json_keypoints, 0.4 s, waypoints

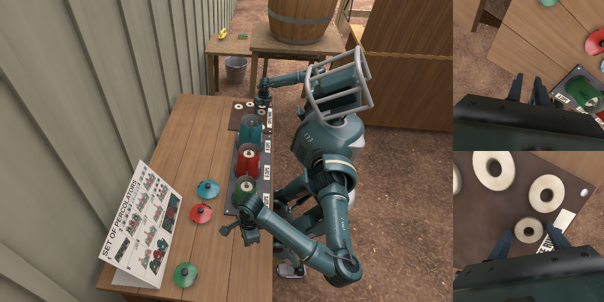R 290 -565 15, 0 0 -100, -83 -56 0, 69. L 331 429 223, 1 0 -100, 36 -93 0, 24. Base. Camera 347 860 1103, 8 -69 -72, -99 -12 0
{"right": {"points": [289.9, -564.4, 135.2, 326.6, -539.9, 15.0, 252.8, -590.1, 15.4]}, "left": {"points": [329.7, 429.3, 342.6, 338.5, 408.9, 222.7, 322.7, 449.5, 222.5]}, "base": [0.0, 0.0, 0.000]}

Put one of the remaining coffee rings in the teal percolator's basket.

{"right": {"points": [289.8, -564.4, 135.3, 318.6, -545.3, 15.1, 260.5, -584.8, 15.4]}, "left": {"points": [329.7, 429.3, 342.6, 338.5, 408.6, 222.7, 322.6, 449.7, 222.5]}, "base": [0.0, -0.1, 0.000]}
